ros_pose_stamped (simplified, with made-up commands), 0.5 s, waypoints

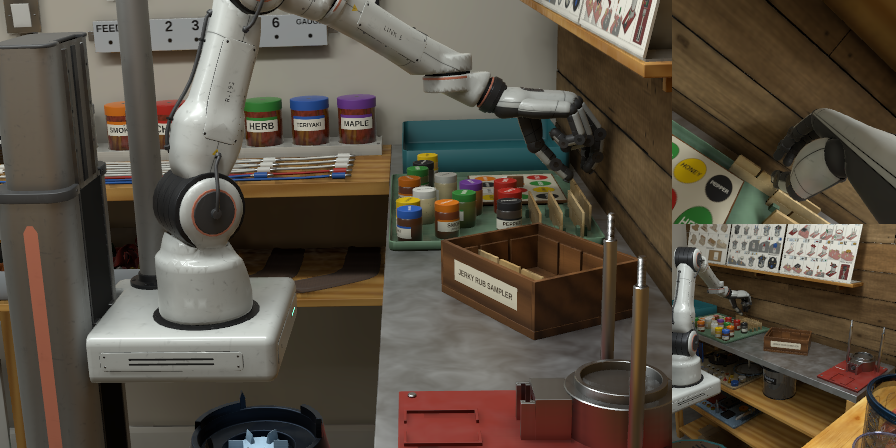R 685 300 85, 42 0 -91, 91 4 42, 17, tips 22 47 177, 34 85 178, 9 86 178, -14 57 94, -30 56 85. Base. Camera 410 -1591 509, -8 96 -26, 100 7 -4
pose: {position: {x: 0.6854, y: 0.3003, z: 0.0854}, orientation: {x: 0.678, y: 0.703, z: 0.147, w: 0.155}}
gripper: {position: 0.0168}
thumb: {thumb_x: 0.0216, thumb_y: 0.0473, thumb_z: 0.1765}
index: {index_x: 0.0338, index_y: 0.0852, index_z: 0.1783}
middle: {middle_x: 0.0093, middle_y: 0.0858, middle_z: 0.1776}
ring: {ring_x: -0.0139, ring_y: 0.0572, ring_z: 0.0940}
little: {little_x: -0.0300, little_y: 0.0557, little_z: 0.0847}
base: {forward: 0.0000, left: 0.0000, turn_left: 0.000}

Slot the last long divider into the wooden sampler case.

pose: {position: {x: 0.6846, y: 0.2987, z: 0.0476}, orientation: {x: 0.684, y: 0.696, z: 0.148, w: 0.159}}
thumb: {thumb_x: 0.0215, thumb_y: 0.0474, thumb_z: 0.1765}
middle: {middle_x: 0.0093, middle_y: 0.0856, middle_z: 0.1782}
ring: {ring_x: -0.0140, ring_y: 0.0573, ring_z: 0.0938}
little: {little_x: -0.0297, little_y: 0.0557, little_z: 0.0849}
base: {forward: -0.0001, left: 0.0000, turn_left: 0.000}
